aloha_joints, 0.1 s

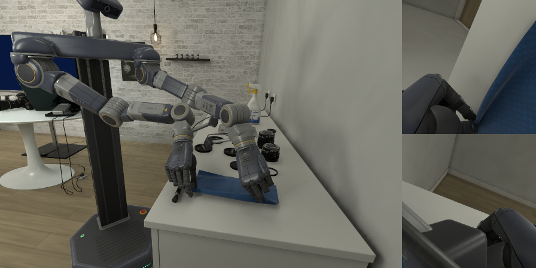R joints -52 66 38 31 -76 -73 95, 638 107 18, 28 12 -95, 63 -77 9, 13, tips 15 27 124, 15 67 126, 7 44 74, -10 40 66, -22 39 60. L joints 14 76 -67 24 63 -48 -51, 772 240 20, 26 44 -86, -67 72 17, 0, tips 12 -40 126, 16 -53 126, 6 -45 63, -10 -43 56, -22 -42 51. Torso joints 548. Camera 1041 -164 346, -77 56 -31, 58 81 3
[0.246, 1.325, -1.162, 0.425, 1.094, -0.844, -0.887, 0.00, 0.012, -0.040, 0.126, 0.016, -0.053, 0.126, 0.006, -0.045, 0.063, -0.010, -0.043, 0.056, -0.022, -0.042, 0.051, -0.899, 1.144, 0.664, 0.548, -1.328, -1.270, 1.655, 0.14, 0.015, 0.027, 0.124, 0.015, 0.067, 0.126, 0.007, 0.044, 0.074, -0.010, 0.040, 0.066, -0.022, 0.039, 0.060, 0.548]

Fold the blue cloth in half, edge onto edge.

[0.246, 1.325, -1.162, 0.424, 1.094, -0.843, -0.888, 0.00, 0.016, -0.054, 0.121, 0.018, -0.039, 0.121, 0.006, -0.045, 0.063, -0.010, -0.043, 0.056, -0.021, -0.042, 0.051, -0.895, 1.145, 0.664, 0.546, -1.327, -1.267, 1.654, 0.13, 0.015, 0.027, 0.124, 0.015, 0.066, 0.126, 0.007, 0.044, 0.074, -0.010, 0.040, 0.066, -0.021, 0.040, 0.059, 0.548]
